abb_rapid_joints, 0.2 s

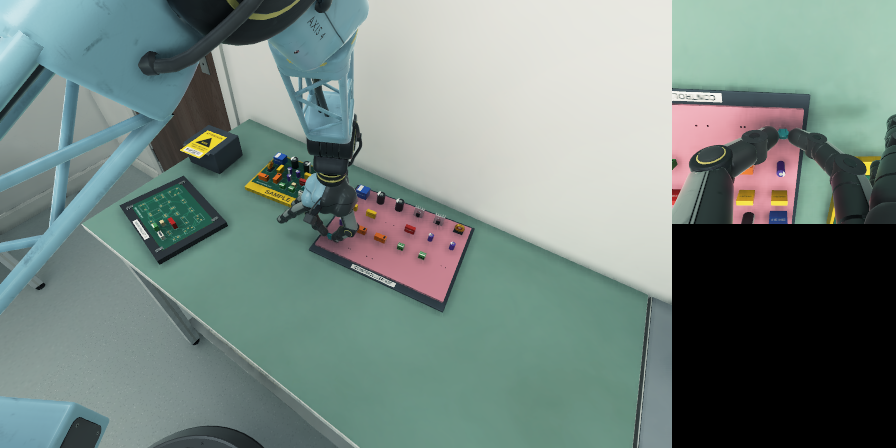R joints 55 51 30 103 -37 36 -68, 622 -353 44, 1 3 -100, 43 90 3, 10, tips 0 -19 175, 30 119 162, 0 15 177, -30 118 162. Torso joints 562. Camera 96 -399 674, 66 4 -75, 7 -100 1
MoveAbsJ [55.0,50.9,30.0,103.0,-37.3,36.4,-68.0], vmax, fine, tool0;
g_MoveTo 10.3;
Set_thumb [0.0,-18.6,175.3];
Set_index [30.3,118.7,162.2];
Set_middle [0.0,15.0,177.4];
Set_ring [-30.3,118.2,162.5];
Set_torso [561.7];

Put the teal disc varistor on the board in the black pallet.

MoveAbsJ [55.4,49.5,30.7,103.4,-36.5,37.3,-68.4], vmax, fine, tool0;
g_MoveTo 0.0;
Set_thumb [0.0,-12.5,173.0];
Set_index [30.3,110.5,168.3];
Set_middle [0.0,5.2,173.5];
Set_ring [-30.3,110.1,168.6];
